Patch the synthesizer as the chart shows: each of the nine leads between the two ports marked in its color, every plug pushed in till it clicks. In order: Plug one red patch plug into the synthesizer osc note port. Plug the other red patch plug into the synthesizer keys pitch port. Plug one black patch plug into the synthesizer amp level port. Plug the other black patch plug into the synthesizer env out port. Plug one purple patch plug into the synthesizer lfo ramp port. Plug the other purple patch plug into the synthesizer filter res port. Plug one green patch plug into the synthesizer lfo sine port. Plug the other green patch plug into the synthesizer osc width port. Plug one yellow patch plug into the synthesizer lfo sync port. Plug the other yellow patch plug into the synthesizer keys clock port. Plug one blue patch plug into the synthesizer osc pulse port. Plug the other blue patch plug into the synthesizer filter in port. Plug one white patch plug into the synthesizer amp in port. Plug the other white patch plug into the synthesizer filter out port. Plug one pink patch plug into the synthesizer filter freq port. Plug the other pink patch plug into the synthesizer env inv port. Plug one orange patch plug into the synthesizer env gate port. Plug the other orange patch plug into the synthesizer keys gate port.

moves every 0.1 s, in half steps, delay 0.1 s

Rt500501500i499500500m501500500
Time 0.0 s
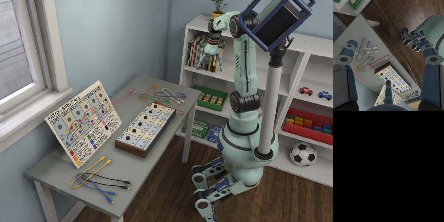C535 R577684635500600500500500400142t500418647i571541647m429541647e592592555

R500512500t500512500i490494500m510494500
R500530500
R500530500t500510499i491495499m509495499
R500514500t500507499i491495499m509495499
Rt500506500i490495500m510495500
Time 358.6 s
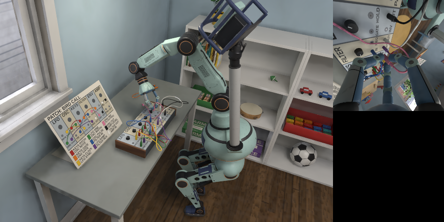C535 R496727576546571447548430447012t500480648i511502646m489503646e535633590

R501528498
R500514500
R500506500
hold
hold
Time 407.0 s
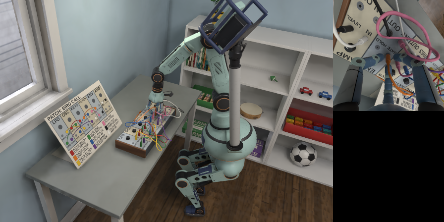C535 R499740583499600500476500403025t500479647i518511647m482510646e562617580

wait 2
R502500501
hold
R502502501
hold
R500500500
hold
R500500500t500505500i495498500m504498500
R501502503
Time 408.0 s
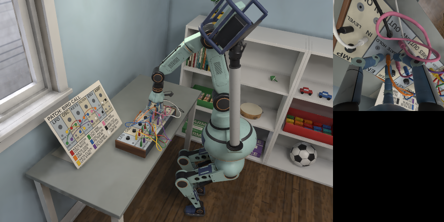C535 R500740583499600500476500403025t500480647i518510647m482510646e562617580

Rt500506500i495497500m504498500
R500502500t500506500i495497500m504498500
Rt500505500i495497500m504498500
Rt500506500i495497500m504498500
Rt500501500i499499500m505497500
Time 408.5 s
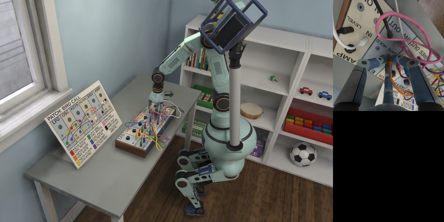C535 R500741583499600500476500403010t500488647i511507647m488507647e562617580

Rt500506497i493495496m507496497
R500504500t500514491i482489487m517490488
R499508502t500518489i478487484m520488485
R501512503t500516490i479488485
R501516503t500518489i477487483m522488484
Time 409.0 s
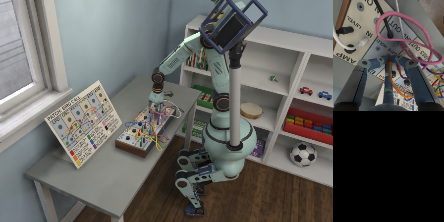C535 R500741584499600500476500403006t500490646i509506646m490506646e561617580

R501518503501500498500t500520488i475485481m524486482
R500520500t500521487i473484479m526485480
R500518500
Rm526485480
R500510500
R500506500
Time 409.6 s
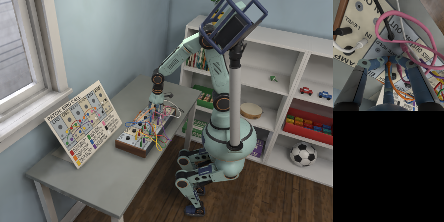C535 R500743584500600500476500403005t500490646i509505646m490506645e560618580

R500504500
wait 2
R500502500t500511494i485491491m514492491
R499498502t500499500i499500500m501500500
R499490502t500498500i502501500m498501500
R500476500t500496500i503502500m497502500
R500456500i502501499
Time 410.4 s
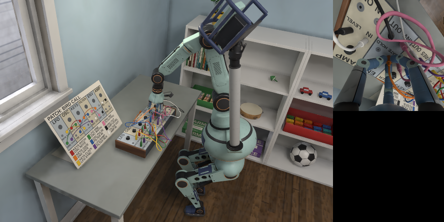C535 R500741584500600500476500403010t500488646i511507647m488507646e561617580

R500444500
R497446503t500498500i502501500
R489452506
R478444510501502498500t500498501
R468432514503504499500m499500501
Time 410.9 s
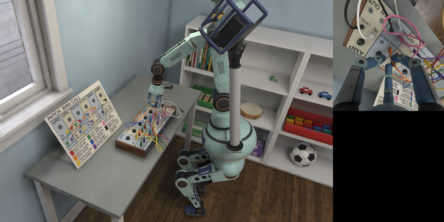C535 R499729585500600500476500403015t500485646i514508646m486508646e569615580

R448434523507506499500
R426446533510506498500
R411470539511508496500
R405490543510510498500
R410504541508508497500
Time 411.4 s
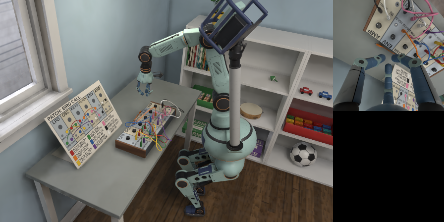C535 R480713593502600507470508405017t500483647i514508646m485508647e561617581

R419508536507506499500
R434510530506504501500
R453508523504502500500
R468504514
R478502510502502501500
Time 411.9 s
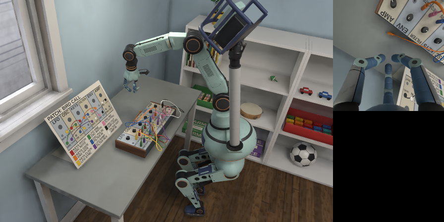C535 R462715602505599512466513407017t500483647i514508646m485508647e542627584

R489502506
R495502502
R497500501
hold
hold
R497494521
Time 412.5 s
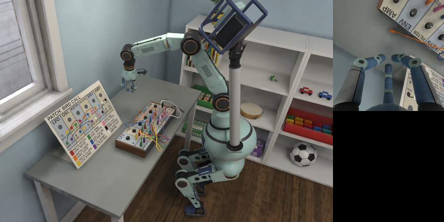C535 R460715603505599512465513407017t500483647i514508646m485508647e539629584

R497494538499508502500
R497508538494532504500
R498524530489558504500
R497532521488574508500
R499530513489578510500
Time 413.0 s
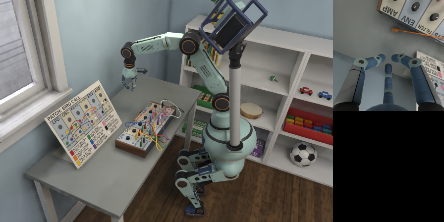C535 R459717611505600507444509417017t500483647i514508646m485508647e538631588

R503530508490580513500
R502530505492582514500
R500530504494580515500
R501530503495578515500
R502530501498576514500
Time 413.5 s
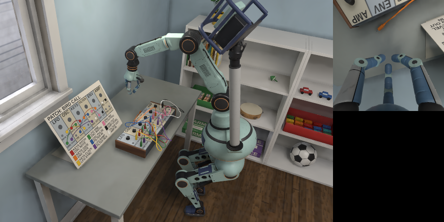C535 R459725613495600499402494479017t500483647i514508646m485508647e539630590

R502530501501572513500
R500530500501558512500
R500528500502542510500
R500524500502522505500
R500522500502508501500
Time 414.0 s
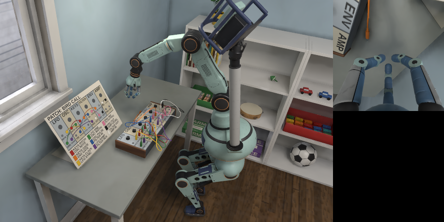C535 R459733613484599506408483536017t500483647i514508646m485508647e541628589

R502516501
R500508500500500500500
R500502500
hold
hold
Rt500483500i487492495m514492495
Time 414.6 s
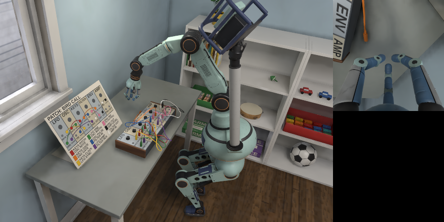C535 R459737613484598507410483539017t500483647i514508646m485508647e540629589

Rt500478502
Rt500469504
Rt500469501
Rt500474499m505499497
Rt500480498
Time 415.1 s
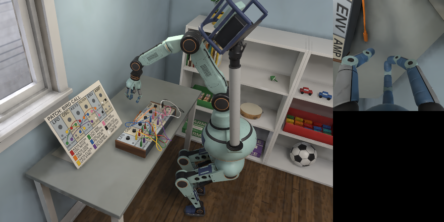C535 R459737613484598507410483539025t500450651i506501644m494501644e540629589

Rt500487499
Rt500490499
Rt500491499
Rt500491499
Rt500492499
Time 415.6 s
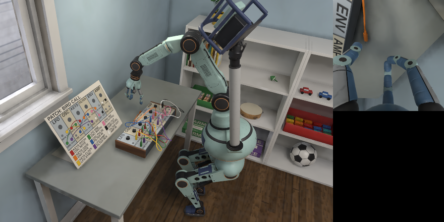C535 R459737613484598507410483539042t500426648i506501644m494501644e540629589

Rt500491498
R500502500t500493498
R500510500t500496498
R500520500
R500532500t500499499
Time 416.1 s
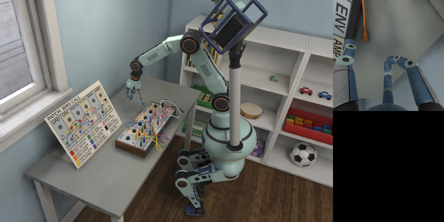C535 R459738613484598507410482539050t500413646i506501644m494501644e539629589

R500542500
R500552500
R498556499
R498548499
R500534500
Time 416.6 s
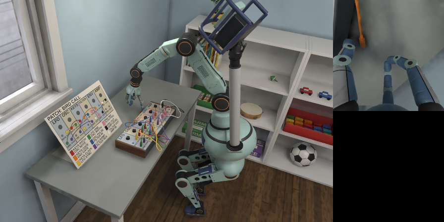C535 R459750613484598507410483539050t500412645i506501644m494501644e534634591

R500522500
R500514500
R500506500
R500502500t500499500
R494502504t500495498
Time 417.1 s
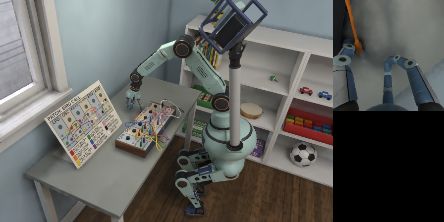C535 R459756613484598507410483539051t500412645i506501644m494501644e531636591

R486502507t500493497
R478500510t500492495
R471500511t500494496
R466500513t500504502
R460500515t500508505
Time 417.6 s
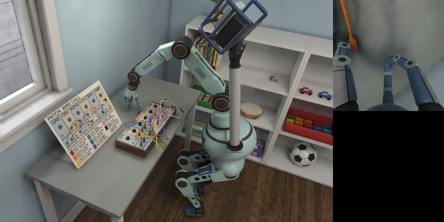C535 R454756615484599507410483539057t500403640i506501644m494501644e529639592

R460500517t500509505
R462500516
R470500513
R478502510t500499499
R484500506t500496497
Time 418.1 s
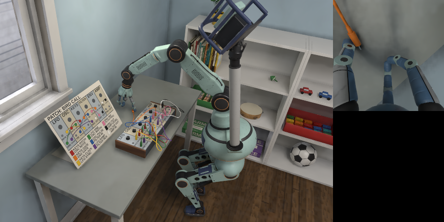C535 R445756619485599507410483539051t500411644i506501644m494501644e523646595

R490498502t500493496
R500484500t500493496
R508466497t500502501
R521442492t500507504
R530422487
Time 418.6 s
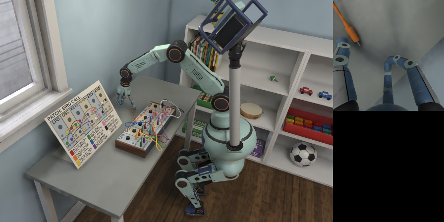C535 R443752620484598507410483539056t500405640i506501644m494501644e524645595

R534422487
R532430488t500502501
R527444488
R522458490
R513470495
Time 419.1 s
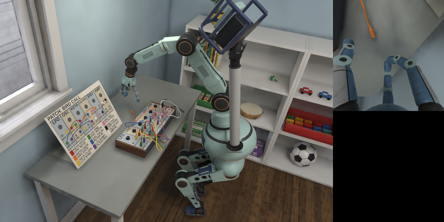C535 R451733616483598507410482539051t500412645i506501644m494501644e536632591

R508482497
R505490498
R503496499
R500498500
hold
